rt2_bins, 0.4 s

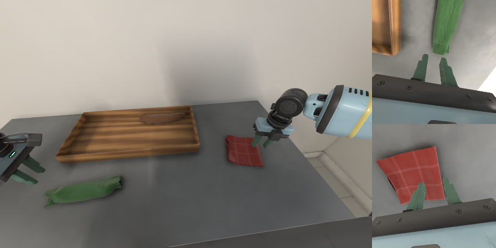R 475 -350 53, 2 7 -100, -22 -97 -8, 38. L 407 411 111, 0 0 -100, -100 1 0, 26. Base. Head -7 45. Camera 167 -10 510, 71 -9 -70, -12 -99 0

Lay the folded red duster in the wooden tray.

0 127 129 107 129 128 128 167 128 128 128 128 128 128 195 128 128 128 128 128
